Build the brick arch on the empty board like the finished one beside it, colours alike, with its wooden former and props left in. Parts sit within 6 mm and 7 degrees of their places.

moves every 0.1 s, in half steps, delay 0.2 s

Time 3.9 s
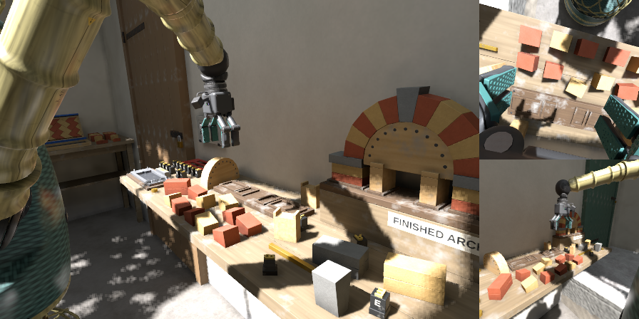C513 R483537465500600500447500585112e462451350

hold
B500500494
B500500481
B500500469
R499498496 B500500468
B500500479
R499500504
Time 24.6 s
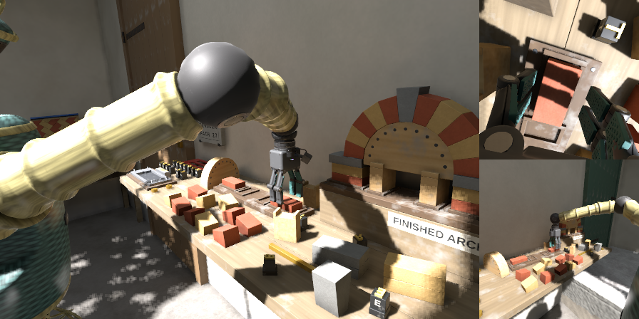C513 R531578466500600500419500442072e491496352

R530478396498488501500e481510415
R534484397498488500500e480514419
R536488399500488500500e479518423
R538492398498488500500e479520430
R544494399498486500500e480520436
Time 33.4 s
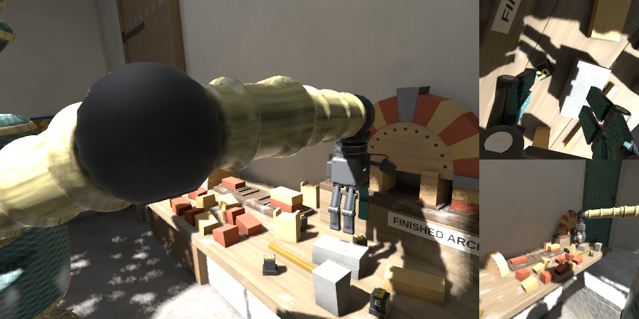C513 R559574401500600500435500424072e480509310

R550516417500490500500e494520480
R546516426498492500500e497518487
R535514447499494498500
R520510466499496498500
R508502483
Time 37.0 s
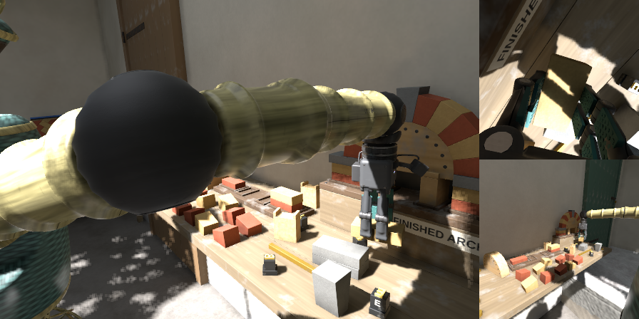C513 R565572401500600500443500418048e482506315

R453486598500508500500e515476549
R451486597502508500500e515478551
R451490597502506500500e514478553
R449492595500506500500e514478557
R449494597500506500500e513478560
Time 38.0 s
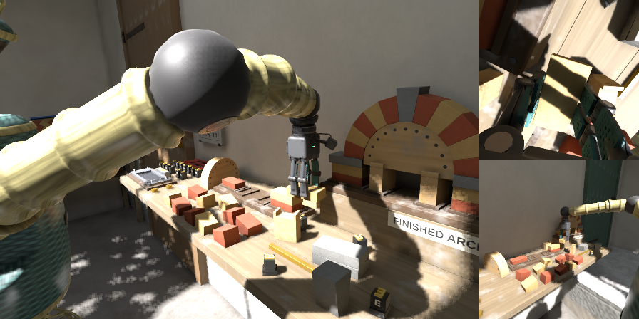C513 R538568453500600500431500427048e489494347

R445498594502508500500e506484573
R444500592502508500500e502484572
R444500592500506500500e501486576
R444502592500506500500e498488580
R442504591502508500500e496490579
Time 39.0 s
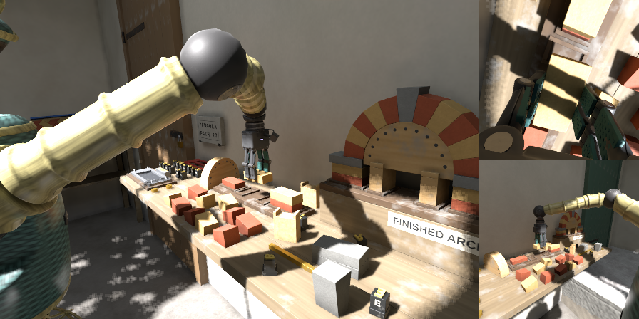C513 R507570504500600499422499437048e489488391

R441508587502506499500e481500582
R444510581500504498500e482506576
R450508573500504500500
R463508553
R476506533
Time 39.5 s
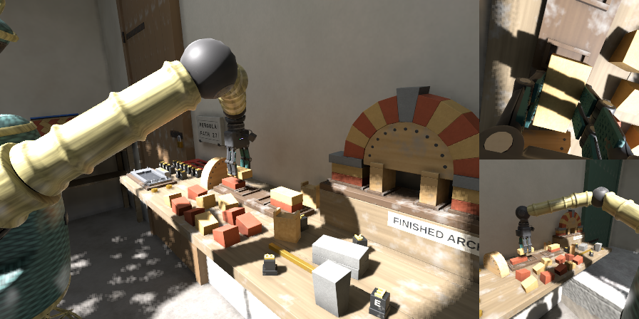C513 R491573527500600499419500442048e484488413

R489502514
R497500503
R500498500
hold
R500500500
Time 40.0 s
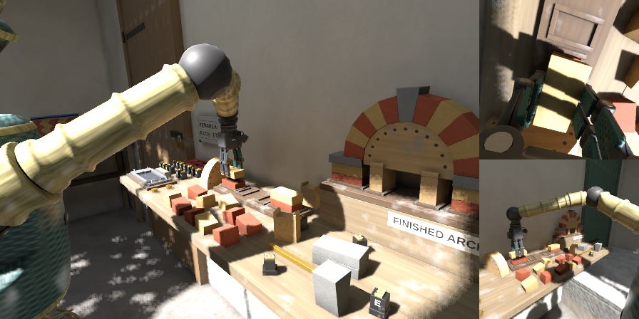C513 R487574534500600500418500443048e482489417

R500510500
R502520500
R502522500
R500518500500500498514
R498508500
R498500500500500500500
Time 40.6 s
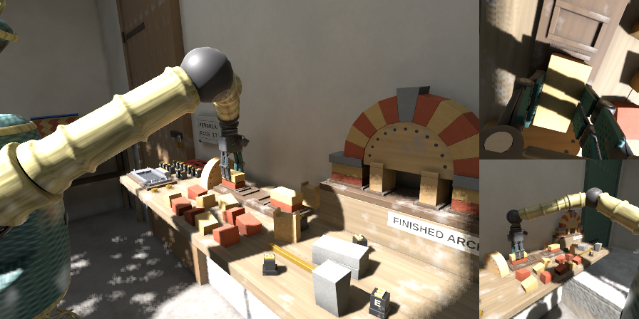C513 R487579534500600500418500443052e483490418

R500500500
hold
hold
hold
R501486494e504500491
R506474485
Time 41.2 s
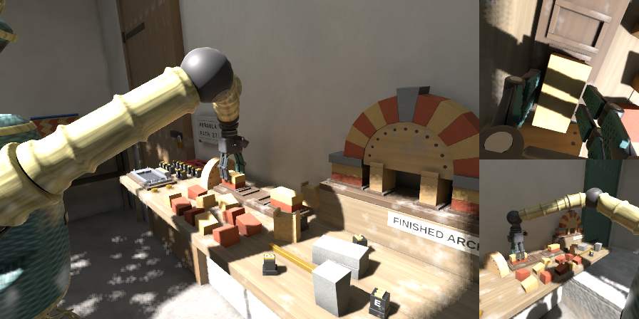C513 R487579534500600500418500443062e483490418

R516472457500506500500
R525476430500512500524
R533480409500522500500e513476411
R536486399500532500500e512480404
R538490398500536502500e508480405
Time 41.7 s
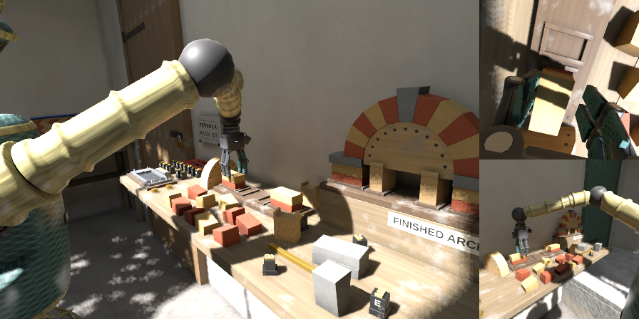C513 R492573523501600500415501448069e485485404

R538490400500538502500e503480406
R538492398500538500500e501482406
R536494398498536500500e499486409
R536492399498536501500e494488410
R538494398498536501500e492490412
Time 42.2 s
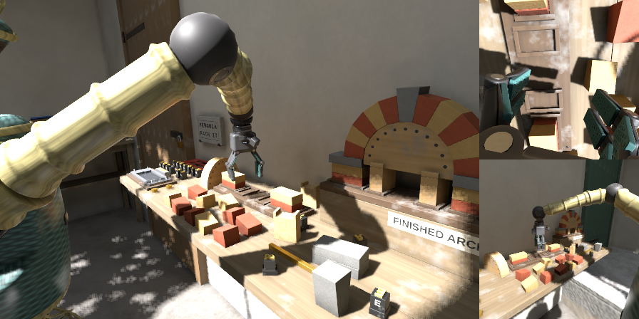C513 R502571495501600501402501480086e486480377

R538492398500536500500e488492411
R538494400500536500500e485494412
R538494400498536501500e485498414
R538492398498538501500e483500416
R536494398498536500500e481502415
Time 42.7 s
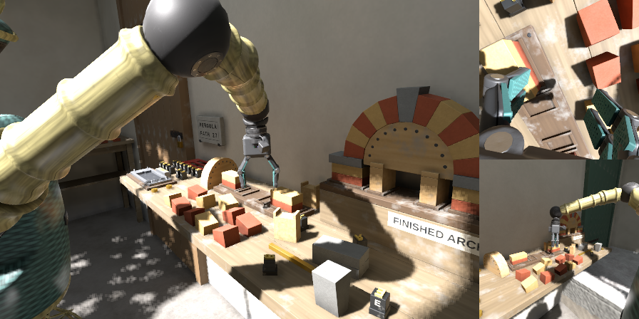C513 R512569467500600501401500515086e482479352

R538494400498536500500e480506419
R536496408498534500500e478506427
R529500418498528500500e480508438
R522500439498518500500
R515502460498510500500
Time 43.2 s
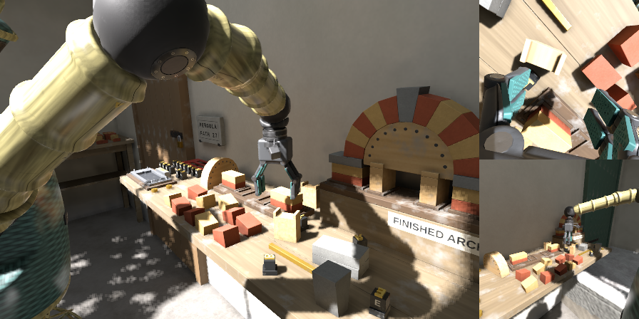C513 R522568440500600501412500547086e477481330

R506502481
hold
R500498502500500500500
hold
R500504502500500500494
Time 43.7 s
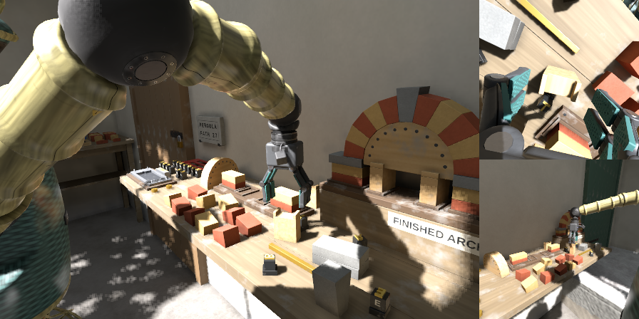C513 R525569432500600500415500553086e475481326

R500520502500496500500
R499538504500492500500
R499548504e515520506
R500548502e514520503
R498538500e509514504
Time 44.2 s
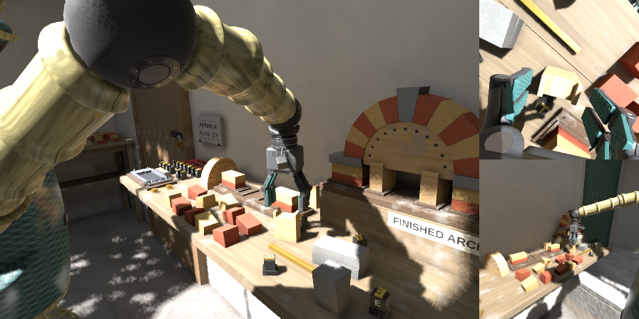C513 R525574432500600500413500550080e478484327

R498524501e507510504
R498512501
hold
hold
R500498500500500500470
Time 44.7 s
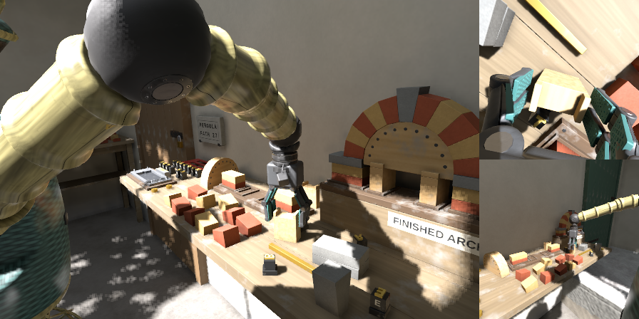C513 R525582433500600500413500550080e479486328

hold
hold
hold
hold
hold
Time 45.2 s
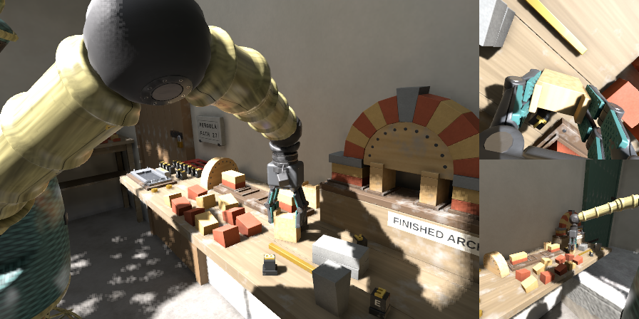C513 R525582432500600501413500550061e479486328

R498480501
R497460505500498500500
R495444523500490500500
R492440545498480500500e501480531
R490442561498470500500
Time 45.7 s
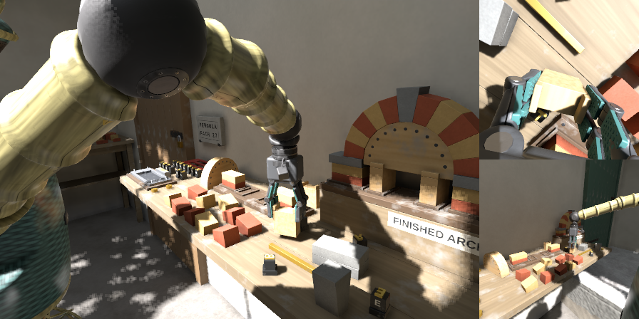C513 R524575434500600501412499547061e478483329

R488450567500464500500
R488456569500462500500
R487460575502462500500e512490556
R488466577502462500500e514496557
R488472579500462500500e515496561
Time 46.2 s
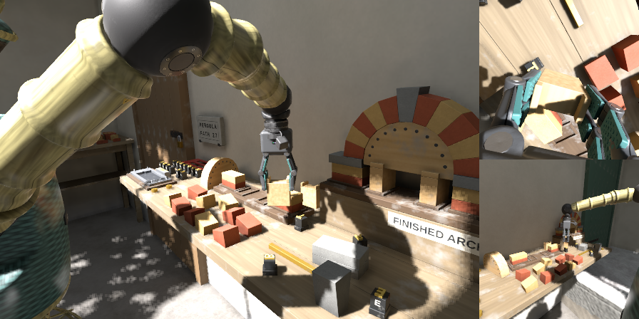C513 R521561452500600500401500516061e480479343

R487478581500462498500e514496565
R487486581500462498500e513500567
R487494583502462500500e513506569
R489506582502464500500e515512569
R493522576500464500500e517520568
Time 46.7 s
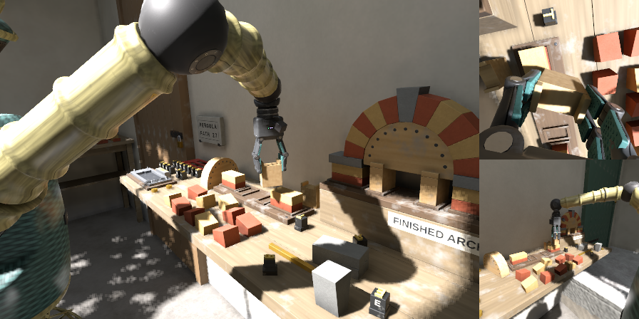C513 R518556475500600500402500479061e484478361

R492536570500462498500e518526564
R496550551502464499500e518532545
R501556531502470500500e518534529
R503550513502478500500e515530514
R501538502500486498500e512520503
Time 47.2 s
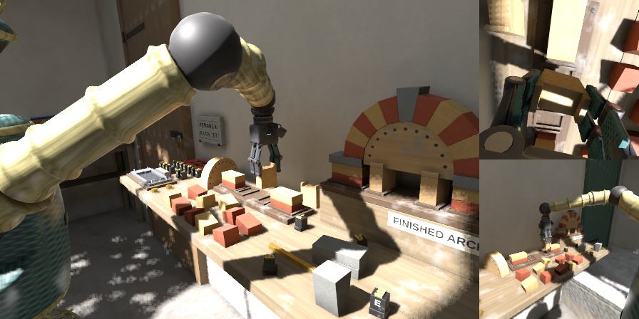C513 R517567491499600500414499448061e489486376

R500518500500492498500e506510499
Re502504500
hold
hold
hold
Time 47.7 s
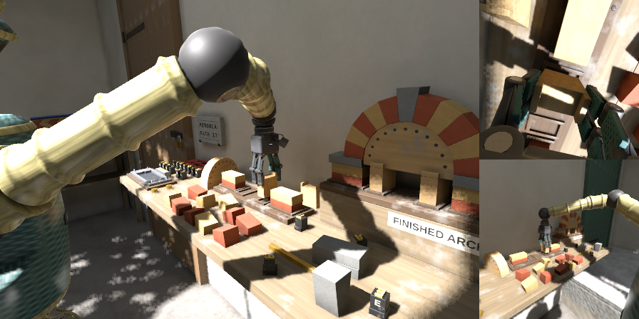C513 R517572491500600500418500442061e490489377

hold
R499508498
R499516498500500502500
R499518498
R498514500
R498510500
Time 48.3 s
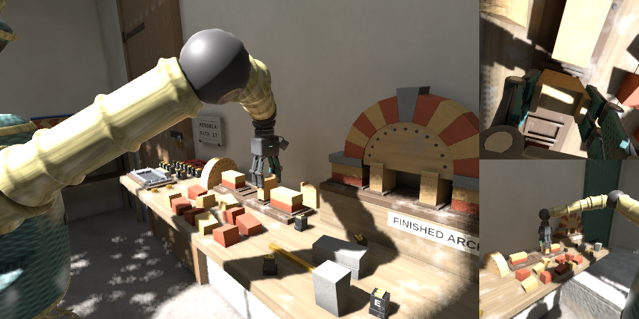C513 R517575491499600500418499442061e491490377

R500510502
hold
hold
hold
R498500500500500500515
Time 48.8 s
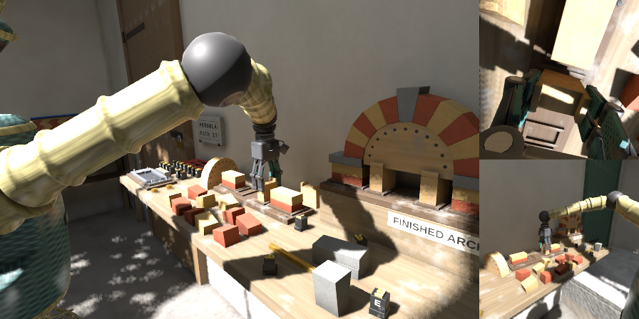C513 R517577491499600500418499442061e491490377

hold
hold
R500498500
R500496500
R500480500502504500500
R502462499502510500500
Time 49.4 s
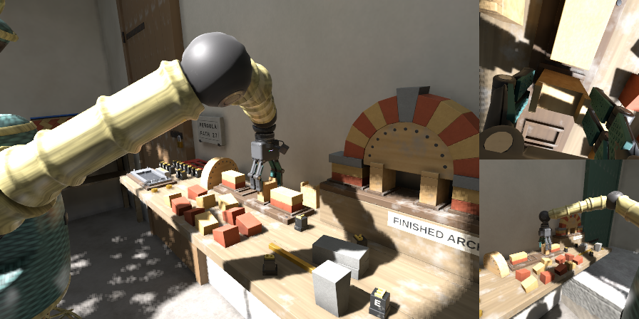C513 R517577491499600500418499442076e491490377

R509456496502520500500
R514462493502530500510e494488488
R521476490503534503500e497494487
R525486489503536503500e497494487
R529494490504538501500
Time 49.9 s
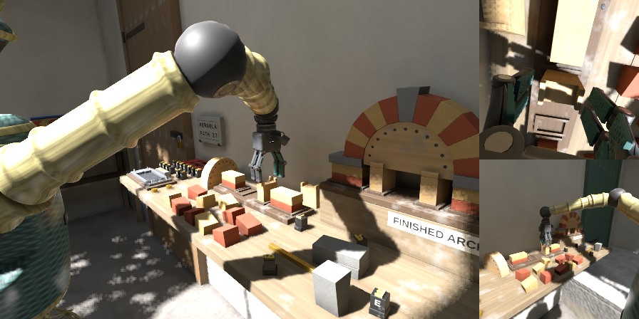C513 R520568490499600502409500458086e489486374

R529498490504538501500
R529502490504536501500
R531504491504536499500
R530502495504536499500e499500494
R530502495504538499500e501502496
